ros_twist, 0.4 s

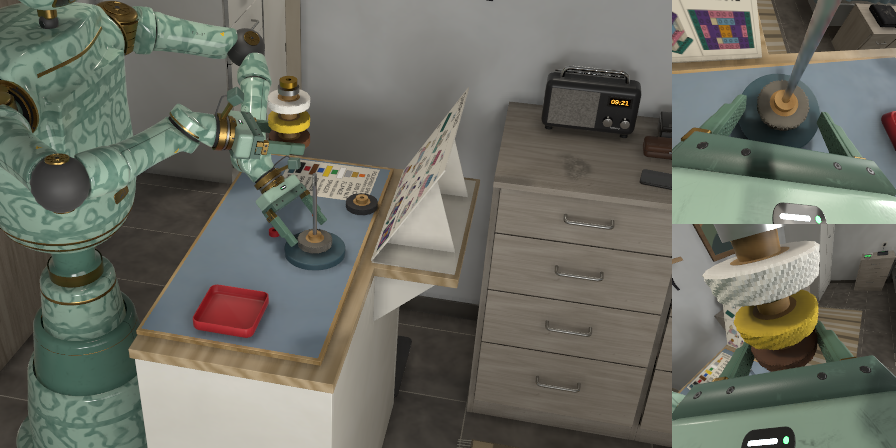R 555 -42 399, 81 54 -25, 56 -83 2, 77. L 524 143 67, 71 -26 -65, -34 -94 0, 100. Base. Camera 1062 -1537 1245, -22 80 -55, 96 28 1

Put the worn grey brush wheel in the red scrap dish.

right_twist: {linear: {x: 0.000, y: 0.000, z: 0.000}, angular: {x: 0.00, y: 0.00, z: 0.00}}
right_gripper: {position: 0.067}
left_twist: {linear: {x: 0.044, y: -0.015, z: -0.025}, angular: {x: 0.00, y: 0.00, z: 0.00}}
left_gripper: {position: 0.100}
cmd_vel: {linear: {x: 0.000, y: 0.000}, angular: {z: 0.000}}
